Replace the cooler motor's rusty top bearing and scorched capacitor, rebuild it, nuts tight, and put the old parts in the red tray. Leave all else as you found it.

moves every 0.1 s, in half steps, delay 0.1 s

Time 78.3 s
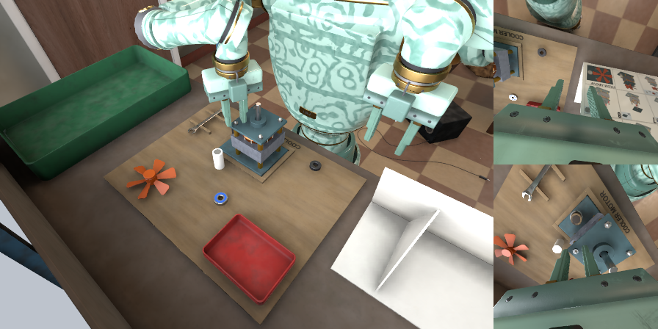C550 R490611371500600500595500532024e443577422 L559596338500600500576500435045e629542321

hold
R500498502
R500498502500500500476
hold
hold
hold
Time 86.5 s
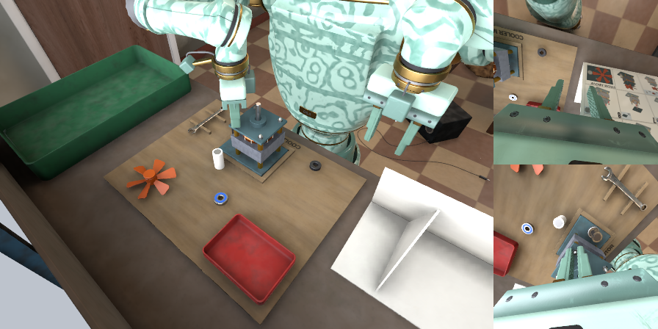C550 R490610371500600500471500596009e442563424 L559596338500600500576500435045e629542321

R500500502500382500500
R500500502500384500500e499482504
R500500502498384500500
R500500502498382500500
R500500502500382500500
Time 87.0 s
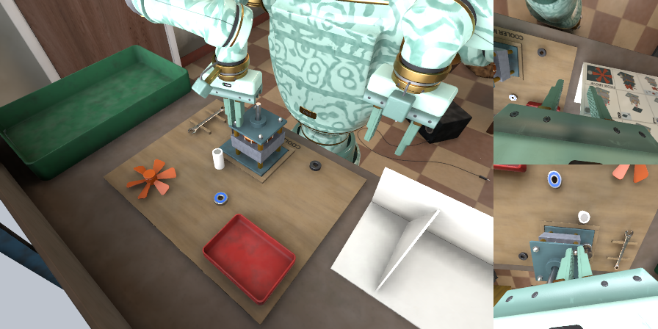C550 R490610371500600500400500508009e442556425 L559596338500600500576500435045e629542321

R500500502500382502500
R500500502500382502500
R500500502500382500500
R500500502500382500500
R500500502500384502500
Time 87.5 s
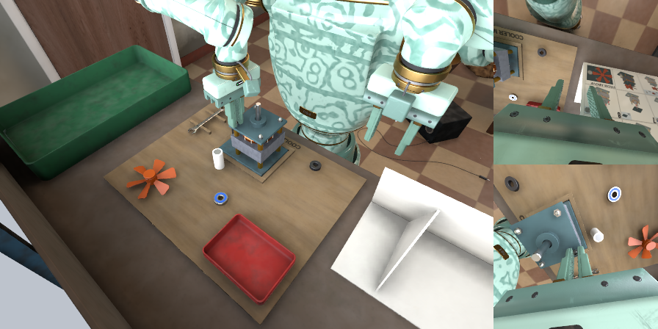C550 R490610371500600500438500421009e443550426 L559596338500600500576500435045e629542321

R500500502500384502500
R500500502500382500500
R500500502500382500500
R500500502500382502500
R500500502500390502500
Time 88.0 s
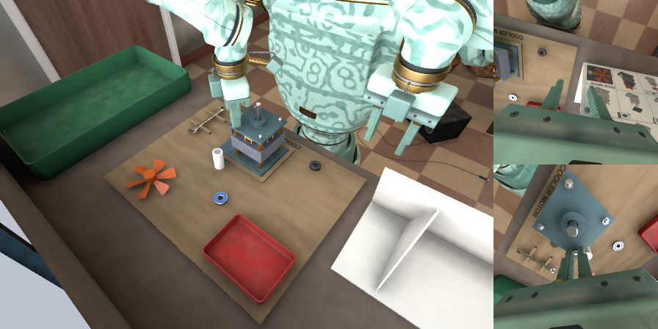C550 R490610371500600500551500414009e444545426 L559596338500600500576500435045e629542321

R500500502500430502500
R500500502500474500500
hold
hold
R500500502500500500510
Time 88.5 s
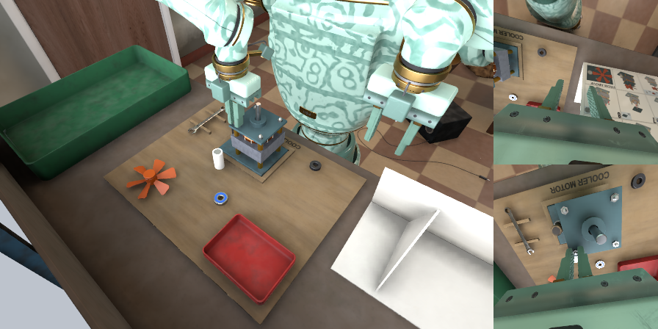C550 R490610371500600500575500434009e444544426 L559596338500600500576500435045e629542321

R500500502500500500509
hold
R500500500
R500500500500508500500
R500500500500550500500
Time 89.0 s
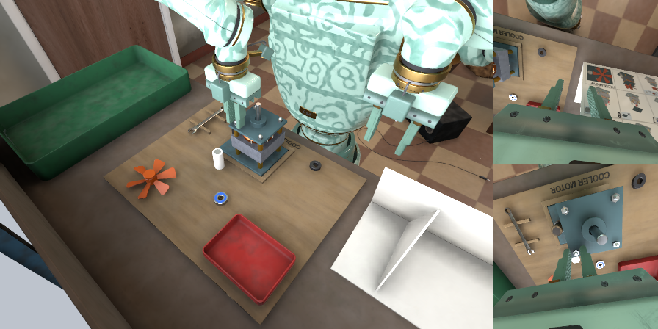C550 R490610372500600500570500429018e444544426 L559596338500600500576500435045e629542321

R500498500500592500500
R500498500500612500500e494518499
R500498502500618498500
R500500502500618498500
R502500500500618500500
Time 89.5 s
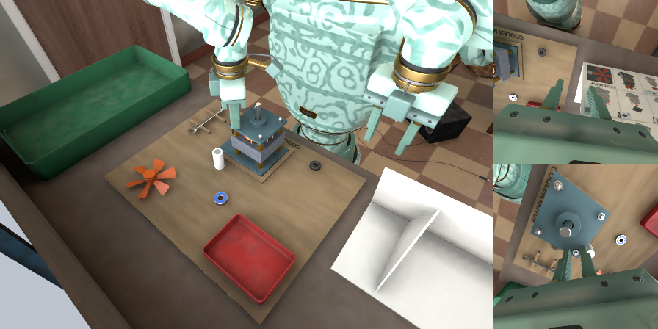C550 R490610372501600500485500401018e443549426 L559596338500600500576500435045e629542321

R502500500500618500500
R502500500500618500500
R500498502500618500500
R500498502500618500500e495526497
R500500502500618500500
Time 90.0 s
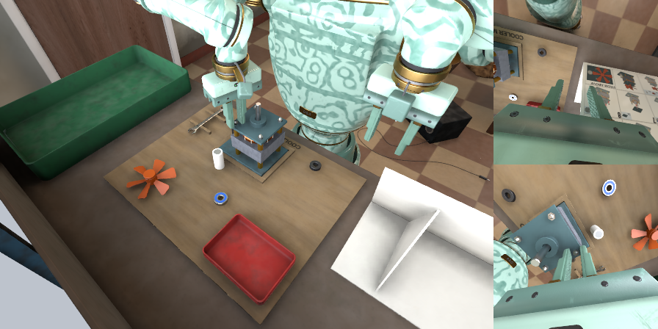C550 R490610372500600500405500468018e442554425 L559596338500600500576500435045e629542321

R500500500500618500500
R500498500500616500500
R500500502500616500500
R500500502500618500500
R500500500500618500500
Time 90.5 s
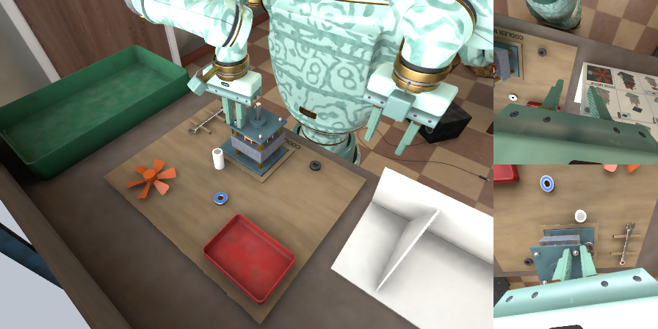C550 R490610372500600500428500569018e441560425 L559596338500600500576500435045e629542321

R500500500500618500500
R500500500500618500500e501534496
R502498502500618500500
R502500502500616500500
R500500500500616500500
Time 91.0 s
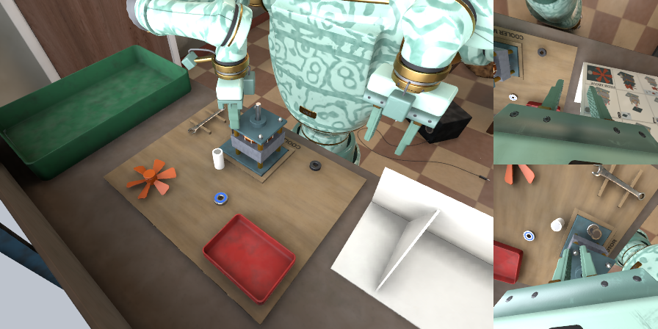C550 R490610372500600500528500596018e442568423 L559595338500600500576500435045e629542321

R500500500500618500500
R500500502500618500500
R500498502500610500500
R500498502500568500500
R502500500500524500500
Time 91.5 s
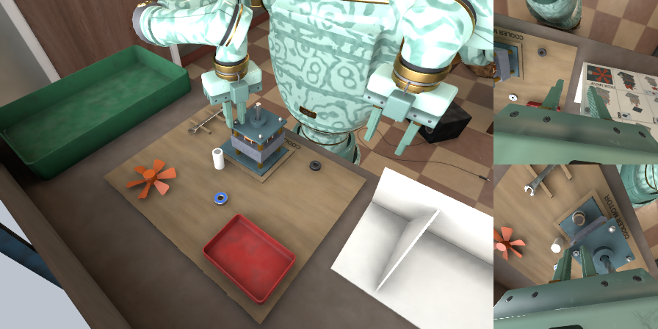C550 R490610372500600500594500533018e443575422 L559596338500600500576500435045e629542321

hold
hold
R500498502500500500482
hold
hold
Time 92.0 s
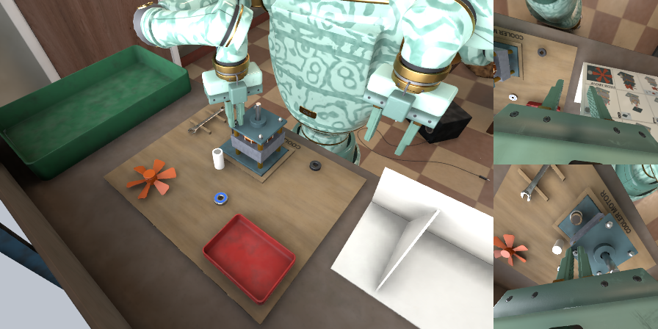C550 R490610371500600500595500531009e443575422 L559596338500600500576500435045e629542321

hold
R500498502500492500500
R500498502500450500500
R500498502500408500500e496480503
R500498502500388500500
R500498502500382502500
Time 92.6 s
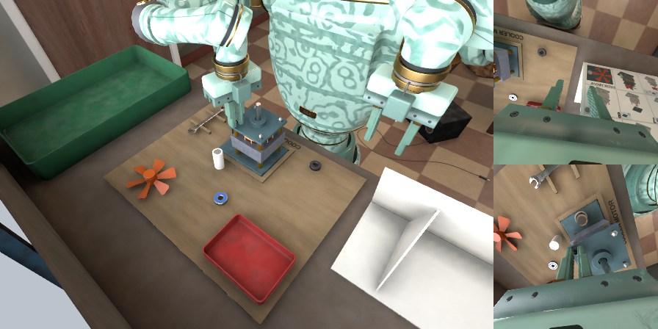C550 R490610371500600500572500570009e442572423 L559596338500600500576500435045e629542321

R500498502500382502500
R500498502500382502500
R500498502500382500500
R500498502500382500500
R500498502500384502500
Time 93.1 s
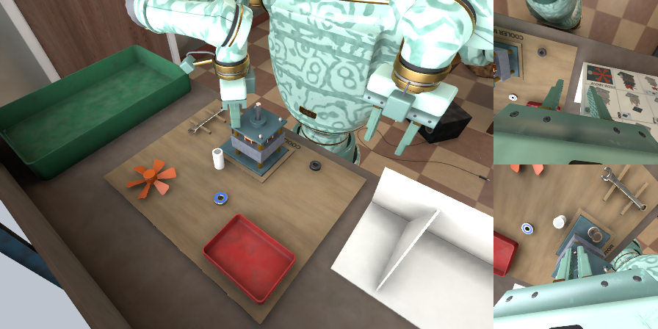C550 R490610371501600500460500592009e441563424 L559596338500600500576500435045e629542321

R500498502498384502500
R500498500498382500500e501480504
R500498500500382500500
R500498502500382500500
R500498502500382502500
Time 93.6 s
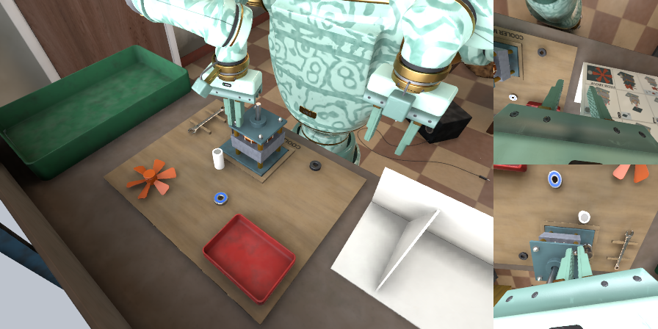C550 R490610371501600500400501508009e442556425 L559596338500600500576500435045e629542321

R500498502500382502500
R500498502500382500500
R500498500500382500500
R500498500500382500500
R500498502498384500500
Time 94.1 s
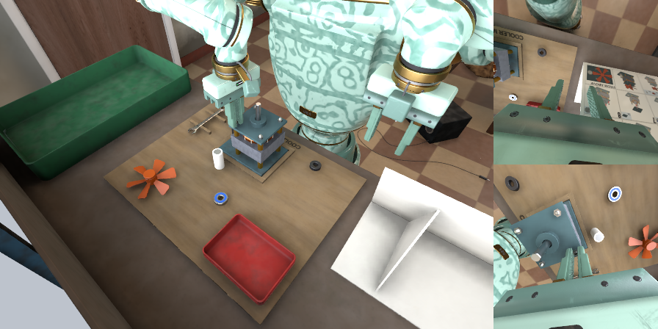C550 R490610371500600500447500415009e443550426 L559596338500600500576500435045e629542321

R500498502498384500500
R500498502500382502500
R500498502500382502500
R500498502500382502500
R500498502500390500500
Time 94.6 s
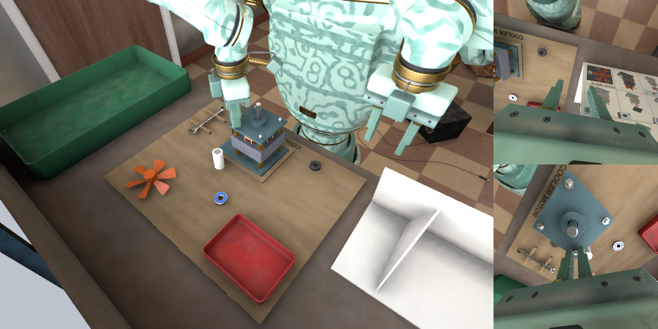C550 R490610371500600500541500409009e444545426 L559596338500600500576500435045e629542321

R500498502500430500500
hold
hold
hold
R500498502500500500510
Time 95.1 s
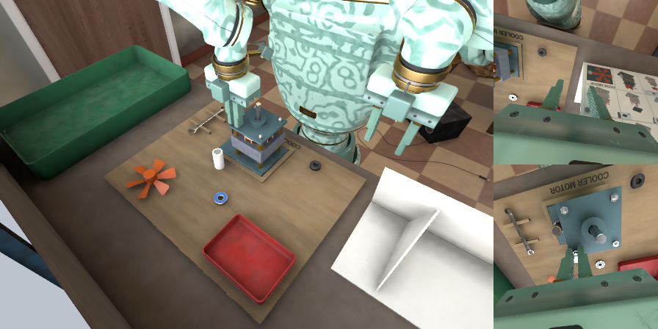C550 R490610371501600500575499433009e444544427 L559596338500600500576500435045e629542321

R500498502500500500509
hold
hold
R500500500500526500500
R500500500500572500500e497514496
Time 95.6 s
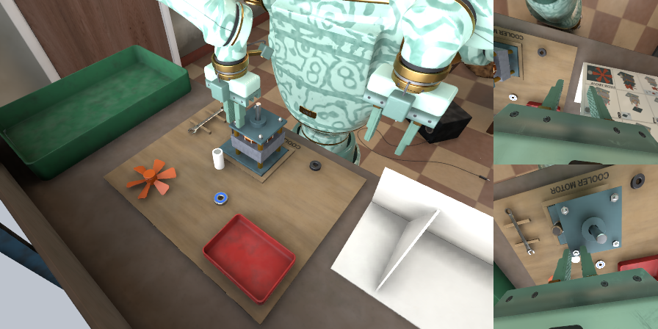C550 R490610372501600500570500428018e444544427 L559596338500600500576500435045e629542321

R500498500500604500500
R500498500500616500500
R502500502500618500500
R502500502500618500500
R500500500500618500500
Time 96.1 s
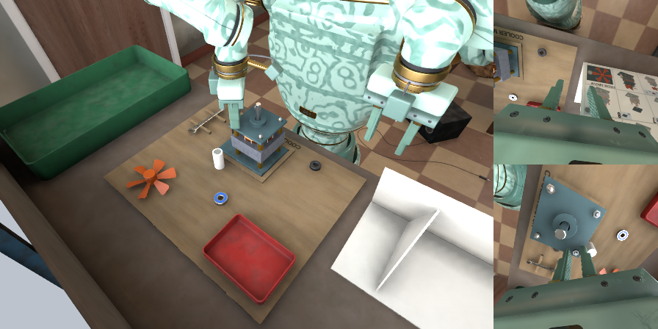C550 R491610372500600500474500403018e443548426 L559596338500600500576500435045e629542321

R500498500500618500500
R500498502500618500500
R500500502500618500500e494524499
R500500502500618500500
R500500500500616500500
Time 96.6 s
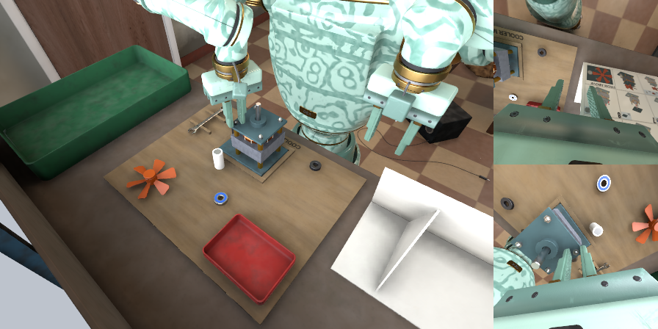C550 R490610372500600500401500490018e442554425 L559596338500600500576500435045e629542321

R500498500498618500500
R502498500498618500500
R500500502500618500500e497530496
R500500502500616500500
R500500502500618500500
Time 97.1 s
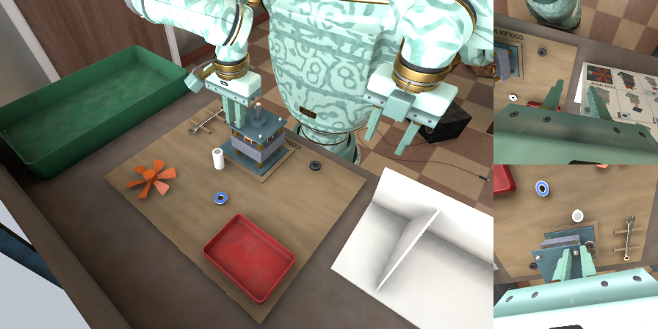C550 R490610372500600500436500577018e441561425 L559596338500600500576500435045e629542321

R502500500500618498500
R502500500500618498500
R500498502500616500500
R500498502502616500500
R500500502502618500500
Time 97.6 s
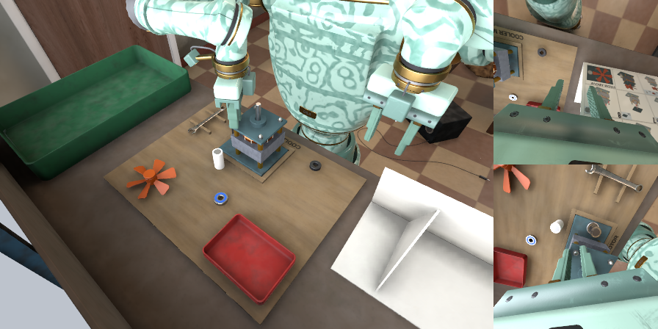C550 R490610371500600500538500592018e442568423 L559596338500600500576500435045e629542321

R500500500500618500500e505538493
R500500500500618500500
R500500502500592500500
R502498502500544500500
R502498502
